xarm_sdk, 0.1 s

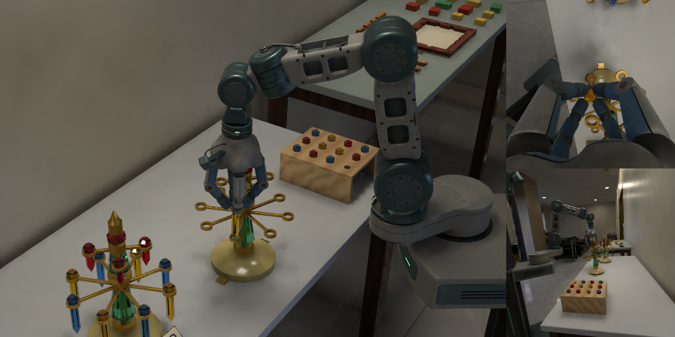R 531 24 234, 1 2 -100, 10 -99 -2, 18, tips 0 -18 157, 18 0 157, 0 18 157, -19 0 157. Base. Camera 561 1346 1142, -4 -85 -53, -100 4 2
arm.set_servo_cartesian([531.4, 24.3, 234.3, -178.9, -0.6, 5.9])
arm.set_gripper_position(93)
arm.move_thumb(0.0, -18.1, 156.7)
arm.move_index(18.0, 0.0, 156.8)
arm.move_middle(0.0, 18.5, 156.6)
arm.move_ring(-18.8, 0.0, 156.8)
base.move(0.0, 0.0, 0.0)

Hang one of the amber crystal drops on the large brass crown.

arm.set_servo_cartesian([531.0, 24.5, 215.4, -178.9, -0.6, 5.9])
arm.set_gripper_position(13)
arm.move_thumb(0.0, -12.9, 154.0)
arm.move_index(10.8, 0.0, 153.1)
arm.move_middle(-1.0, 10.5, 152.7)
arm.move_ring(-10.6, 0.0, 153.2)
